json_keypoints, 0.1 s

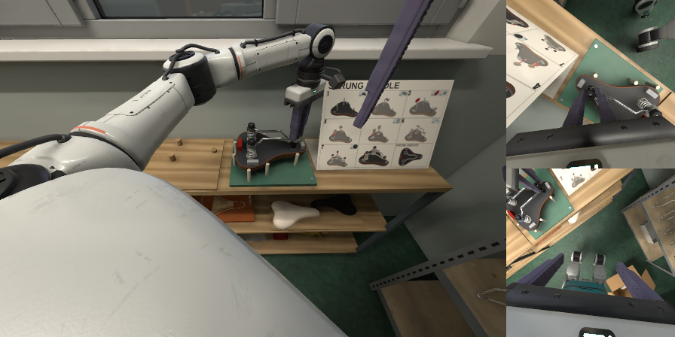R 373 10 353, 0 0 -100, 0 -100 0, 128. L 589 265 124, 0 0 -100, -100 9 0, 26. Base. Camera 130 53 464, 51 46 -73, 67 -75 0
{"right": {"points": [372.5, 9.7, 473.0, 372.4, 83.9, 353.1, 372.6, -64.1, 352.9]}, "left": {"points": [589.6, 265.7, 244.0, 566.6, 267.5, 124.1, 612.4, 263.5, 124.0]}, "base": [0.0, 0.0, 0.000]}

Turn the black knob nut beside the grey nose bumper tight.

{"right": {"points": [372.2, 10.0, 472.6, 372.2, 84.1, 352.6, 372.4, -63.9, 352.5]}, "left": {"points": [589.2, 265.9, 244.2, 560.5, 268.5, 124.2, 617.5, 263.1, 124.1]}}
